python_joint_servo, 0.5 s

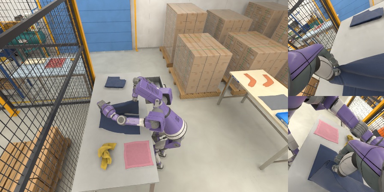R joints 107 45 -42 122 114 -93 -17, 363 -88 1070, 2 -3 -100, -14 99 -3, 0, tips 16 46 122, 19 61 125, 4 58 124, -12 55 122. L joints 110 14 -55 44 72 -63 -14, 739 59 958, 5 -12 -99, -80 59 -11, 0, tips 18 -46 122, 21 -60 125, 4 -56 124, -12 -52 122. Torso joints 365. Base. Camera -104 1054 2262, 23 -70 -68, -95 -32 1
right.servo_j([1.867, 0.778, -0.740, 2.126, 1.986, -1.631, -0.303])
right.gripper.move(0.000)
right.move_thumb(0.016, 0.046, 0.122)
right.move_index(0.019, 0.061, 0.125)
right.move_middle(0.004, 0.058, 0.124)
right.move_ring(-0.012, 0.055, 0.122)
left.servo_j([1.926, 0.236, -0.952, 0.761, 1.253, -1.093, -0.244])
left.gripper.move(0.000)
left.move_thumb(0.018, -0.046, 0.122)
left.move_index(0.021, -0.060, 0.125)
left.move_middle(0.004, -0.056, 0.124)
left.move_ring(-0.012, -0.052, 0.122)
torso.move(0.365)
base.move(0.000, 0.000, 0.000)

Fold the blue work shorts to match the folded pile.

right.servo_j([1.892, 0.686, -0.876, 2.227, 1.839, -1.601, -0.174])
right.move_thumb(0.019, 0.068, 0.110)
right.move_index(0.020, 0.042, 0.117)
right.move_middle(0.004, 0.052, 0.121)
left.servo_j([1.752, 0.423, -0.902, 1.000, 1.350, -0.961, -0.259])
left.move_thumb(0.019, -0.068, 0.110)
left.move_index(0.020, -0.041, 0.117)
left.move_middle(0.004, -0.049, 0.121)
left.move_ring(-0.012, -0.053, 0.122)
